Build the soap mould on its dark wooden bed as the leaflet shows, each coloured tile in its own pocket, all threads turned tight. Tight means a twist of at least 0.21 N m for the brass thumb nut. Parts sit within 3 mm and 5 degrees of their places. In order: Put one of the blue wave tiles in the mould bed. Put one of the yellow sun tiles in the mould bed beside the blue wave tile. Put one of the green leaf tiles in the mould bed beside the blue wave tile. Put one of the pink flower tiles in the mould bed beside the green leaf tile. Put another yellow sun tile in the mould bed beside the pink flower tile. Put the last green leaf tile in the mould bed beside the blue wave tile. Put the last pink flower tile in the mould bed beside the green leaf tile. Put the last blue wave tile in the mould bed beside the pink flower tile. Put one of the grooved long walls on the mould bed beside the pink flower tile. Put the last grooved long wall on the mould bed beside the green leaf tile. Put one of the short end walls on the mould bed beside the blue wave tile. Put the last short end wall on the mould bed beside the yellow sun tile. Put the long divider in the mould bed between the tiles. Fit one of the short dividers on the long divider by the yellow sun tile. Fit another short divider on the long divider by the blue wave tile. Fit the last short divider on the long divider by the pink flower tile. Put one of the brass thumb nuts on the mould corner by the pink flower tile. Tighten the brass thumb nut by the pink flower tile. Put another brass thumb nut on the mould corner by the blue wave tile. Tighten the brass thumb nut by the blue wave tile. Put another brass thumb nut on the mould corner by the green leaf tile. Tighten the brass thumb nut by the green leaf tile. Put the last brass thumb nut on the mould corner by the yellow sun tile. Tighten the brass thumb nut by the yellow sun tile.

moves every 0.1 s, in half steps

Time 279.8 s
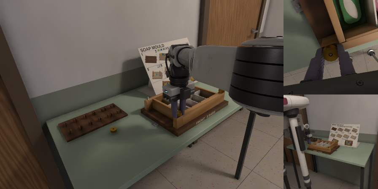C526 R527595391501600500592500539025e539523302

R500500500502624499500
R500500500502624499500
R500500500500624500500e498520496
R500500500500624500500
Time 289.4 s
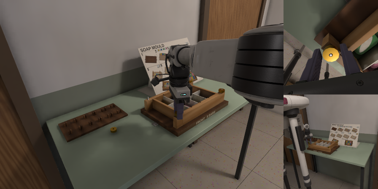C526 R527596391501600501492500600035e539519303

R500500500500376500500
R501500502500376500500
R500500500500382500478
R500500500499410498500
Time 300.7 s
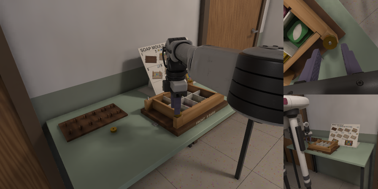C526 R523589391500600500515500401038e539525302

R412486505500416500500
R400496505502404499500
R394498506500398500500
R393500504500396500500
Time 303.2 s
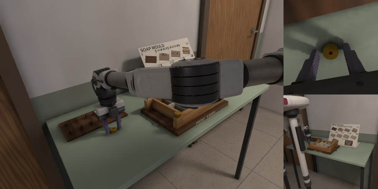C526 R461613394501600501580499560044e522535331

hold
hold
R500500500498500501469
hold
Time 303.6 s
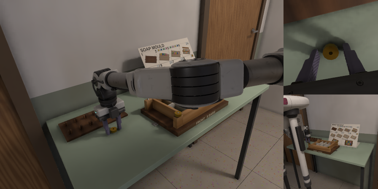C526 R461613394501600500580500560044e522535330

hold
hold
hold
hold
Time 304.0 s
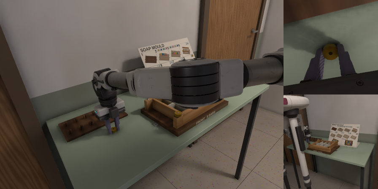C526 R461613394501600500580500560025e522535331

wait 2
R500486500
R501466502
R502434504500496500500e505476493
R508408507500486500500e507462492
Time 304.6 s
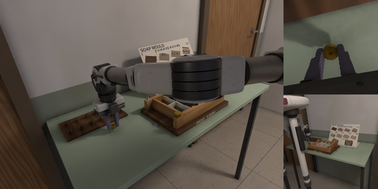C526 R461606394500600500579500561025e522532330

R521398518500466500500e509444495
R535404531499442498500
R546436543499418498500
R555472550499404498500
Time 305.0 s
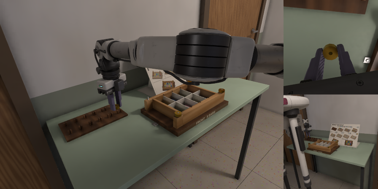C526 R468587400500600500550500587025e524521330

R559494554500396500500
R560498556502394499500
R559500554502394499500
R559500554499394498500
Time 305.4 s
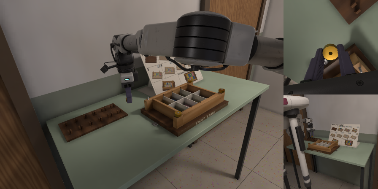C526 R480587411500600501477499597025e524515333

R559500554499394498500
R558500552499398498500
R553500546502408499500
R545500541500420500500
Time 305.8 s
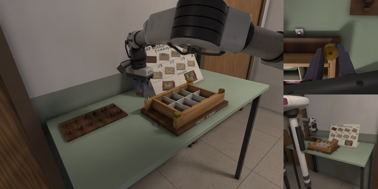C526 R491587421500600500423500563025e524508340

R536504533499434498500
R528506526499450498500
R518508515502466499500e499500510
R509508509500480500500e497504504
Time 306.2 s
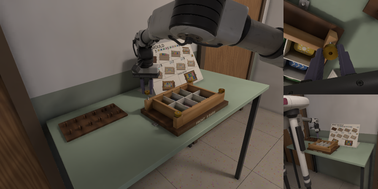C526 R498588428500600500403500522025e525505344

R505506504
R501502502500498500500
hold
R500498500
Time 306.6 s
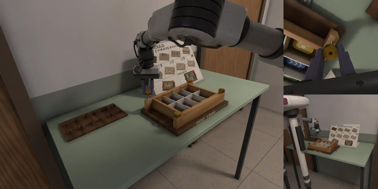C526 R499589428501600500402500518025e524506345

hold
hold
R497502499
R495506496
hold
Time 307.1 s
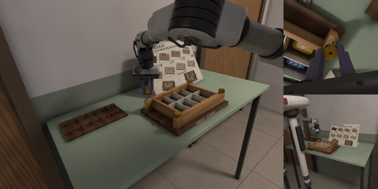C526 R499589428501600500402500519025e524506345

hold
hold
R500502500
R500506500
R500510500
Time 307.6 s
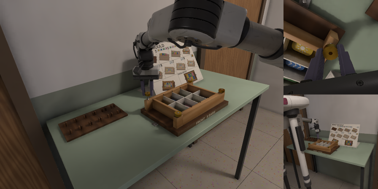C526 R498590428501600500402500519025e524507344

R500512500
R500512500
R500512500
R500512500
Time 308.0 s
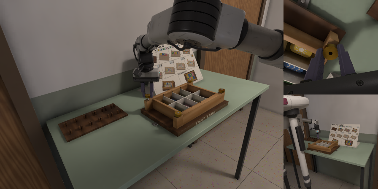C526 R498592428501600500402501519025e524508345

R500512500
R500512500
R500510500
hold
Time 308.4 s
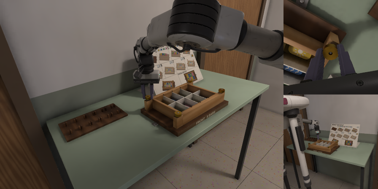C526 R499594428500600500402500519025e523509345

hold
R500506500500522500500
R500504500500548500500
R500504500500580500500
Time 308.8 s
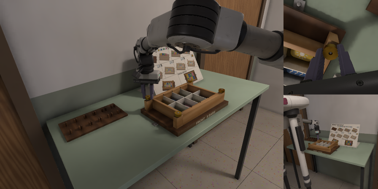C526 R499594428501600500406500534025e523510345

R500504500501606502500
R500504500501622502500
R500504500501624502500
R499504498501624502500
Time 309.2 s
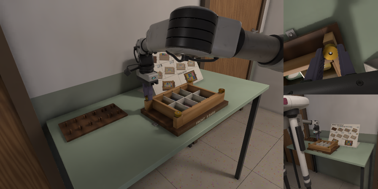C526 R499594428501600500460500592025e522514343

R499504498501624502500
R499504498501626502500
R499504498501626502500
R499504498501624502500
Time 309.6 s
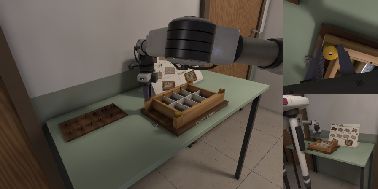C526 R499594427500600500547500588025e521518342

R499504498500624500500
R499504498500626500500
R499504498500626500500
R499504498500624500500
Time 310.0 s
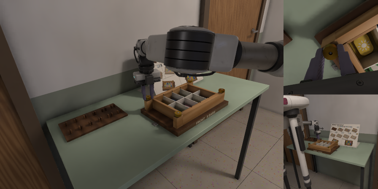C526 R499594427500600500598500518025e520522341

R499504498500624500500
R499504498500624500500
R499504498500624500500
R499504498500626500500
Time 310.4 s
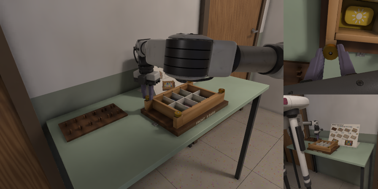C526 R498595427500600500576500435025e520525340

R499504498500626500500
R499504498501624502500
R499504498503624501500
R499504498500626500500
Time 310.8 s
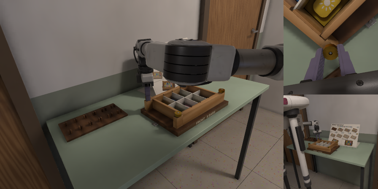C526 R498595428500600500497500400025e520528340

R499504498500626500500
R499504498500624500500
R499504498500616500510
R501504497500572500500
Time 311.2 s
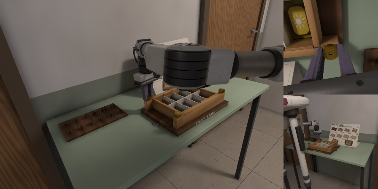C526 R498595428500600500421501439025e520530340

R501504497500518500500
R500504496500454500500
R499502498500404500500
R500500500500380500500e500498500
